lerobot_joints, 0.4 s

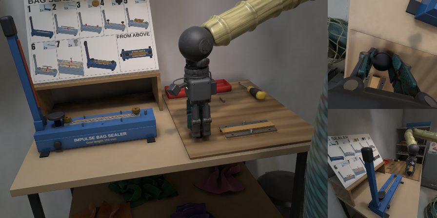R joints 114 52 61 129 -84 -74 20, 564 -181 44, 0 -1 -100, 80 -60 0, 44. Torso joints 533. Base. Camera 80 422 435, 66 -64 -40, -72 -69 -7
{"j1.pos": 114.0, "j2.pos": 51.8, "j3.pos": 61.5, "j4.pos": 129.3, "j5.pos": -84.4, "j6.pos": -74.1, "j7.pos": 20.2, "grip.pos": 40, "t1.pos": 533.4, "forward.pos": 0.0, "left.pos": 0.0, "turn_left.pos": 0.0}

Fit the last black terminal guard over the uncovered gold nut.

{"j1.pos": 114.4, "j2.pos": 51.9, "j3.pos": 61.5, "j4.pos": 129.3, "j5.pos": -84.0, "j6.pos": -74.3, "j7.pos": 20.1, "grip.pos": 31, "t1.pos": 533.4, "forward.pos": 0.1, "left.pos": 0.1, "turn_left.pos": 0.0}
